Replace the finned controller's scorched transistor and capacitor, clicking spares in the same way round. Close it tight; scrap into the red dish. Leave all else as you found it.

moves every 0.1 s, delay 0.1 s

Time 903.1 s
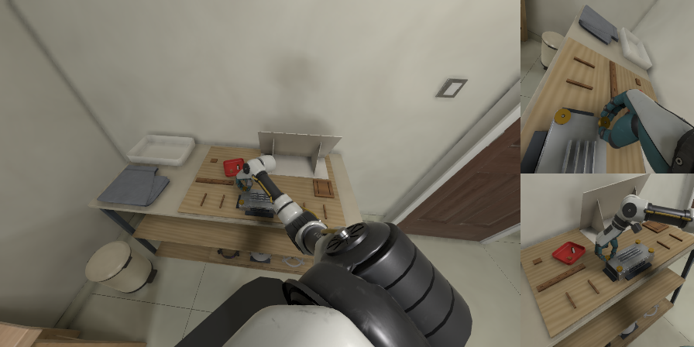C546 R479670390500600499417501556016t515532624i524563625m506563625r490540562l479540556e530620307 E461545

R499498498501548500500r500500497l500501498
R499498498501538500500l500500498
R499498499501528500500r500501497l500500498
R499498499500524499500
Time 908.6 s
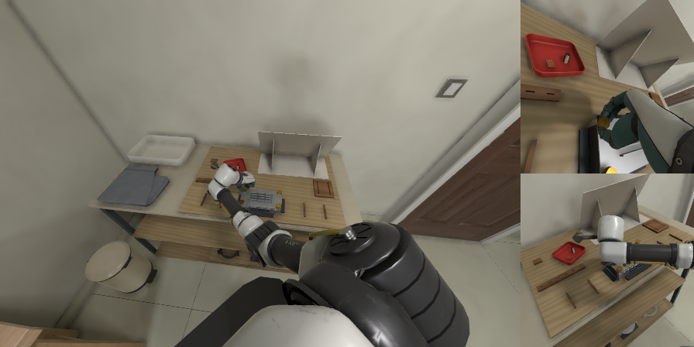C546 R478670391500600501565499576016t515532623i524563625m506562625r490541558l478540553e500619300 E461545

R499498499500530501500
R500498499500532500500t505522492i498489496m500488495r500501499l500501499
R500498498500523500500t507524491i498489496m500487494
Rt510525490i498489496m500486493r500502499
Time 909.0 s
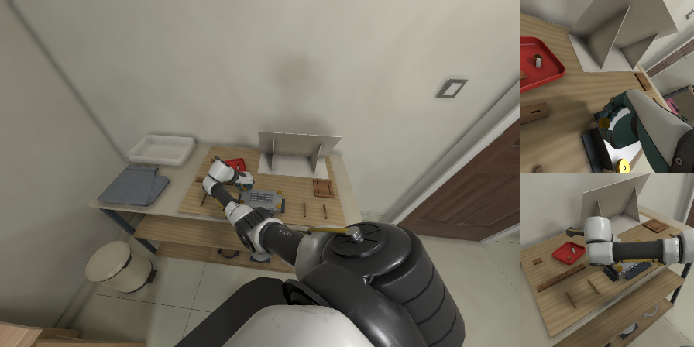C546 R478670391500600501587500548015t510532623i524562625m506563625r490541557l478541551e495612306 E461545

Rm499485493
Rt512524491
Rt512523491i497490496
Rt507514496i498494498m499491497
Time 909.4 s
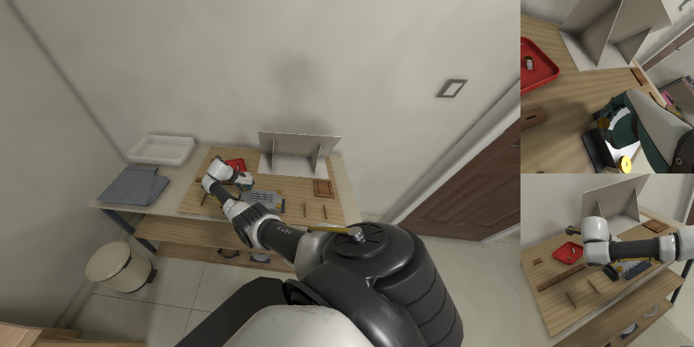C546 R478670390500600501589500545015t511532623i524562625m507563625r490543556l478542551e493610308 E461545

Rt500503500i500499500m500499500
Rt499498500i501501500m501502500
Rt499497500i500503500m501504500
Rt501492500i500507500m500508500r500499501l500499501
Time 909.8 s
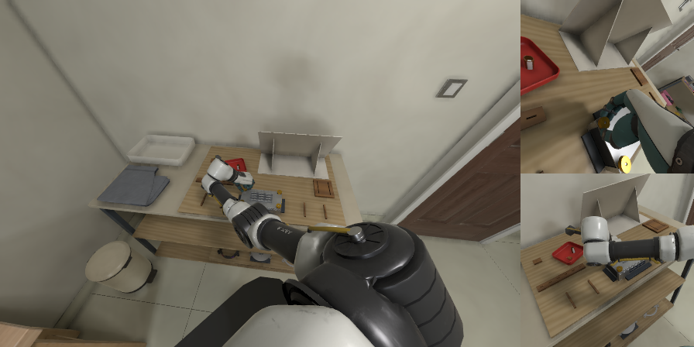C546 R478669390500600500590500545019t510531624i525564625m507565626r490543556l478542551e493610308 E461545

Rt503488500i500512500m499510499r500499502l500500503
Rt504491500i499508500r500498506l501498505
Rt503495501i499504500m499503500r500499504l500499503
Rl501498503
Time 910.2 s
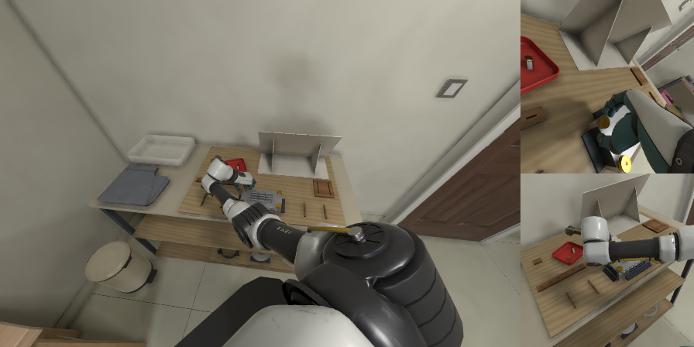C546 R478670390500600500590500544040t513520624i524574625m506575625r490541560l478540555e493610308 E461545

Rt501500500r500500502l501499503
R500494499
R500485499t501500500r500500502
R500479498r500500502l500500502
R500481497500499500500
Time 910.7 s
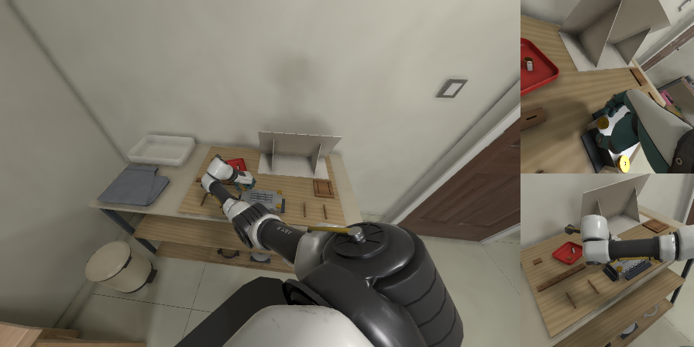C546 R478667390500600500590500544040t514519624i524574625m506575625r491541563l479539558e493610308 E461545

R500485494500495500500r500500502l500500501
R500484487500487500500
R500482479500478500500
R501479473500472500500
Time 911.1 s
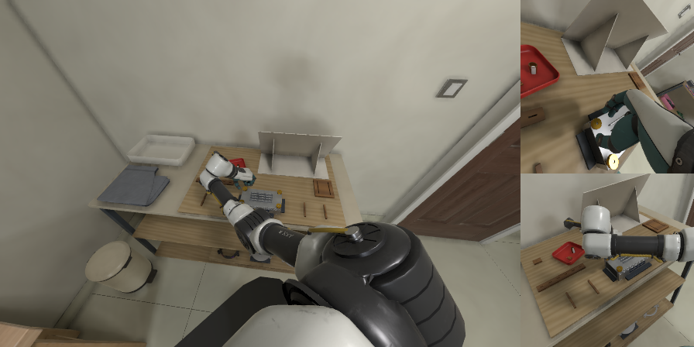C546 R478661388500600500586500551041t515519624i524574625m506575625r491541565l479539560e495614304 E461545

R501477469500468499500
R501475466500465499500
R501473463500460500500
R501471460500457500500
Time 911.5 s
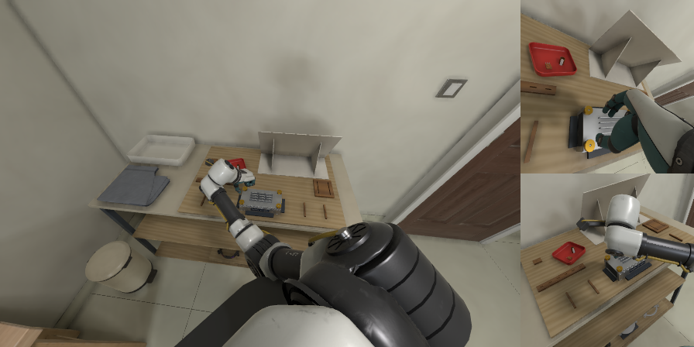C546 R479651376500600500551500586040t515519624i524574625m506575625r491541566l479539560e505628285 E461545

R501471461501458500500
R501473464500461500500
R500478472500469500500
R500484480500478500500
